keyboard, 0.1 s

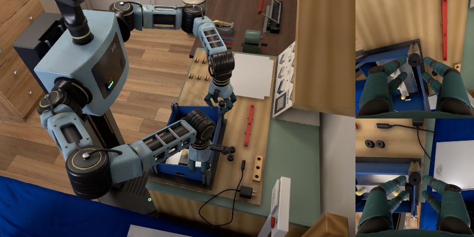R 5 832 441, 0 100 0, -25 0 -97, 32, tips 18 -24 131, 19 24 131, -19 24 131, -19 -23 131. L 92 833 688, 0 100 0, 88 0 -48, 32, tips 19 24 131, 19 -24 131, -19 -24 131, -19 24 131. Base. Camera 1793, -7 79 61, 100 9 0

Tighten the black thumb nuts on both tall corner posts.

R> d1 s4 q11 L> d3 q12
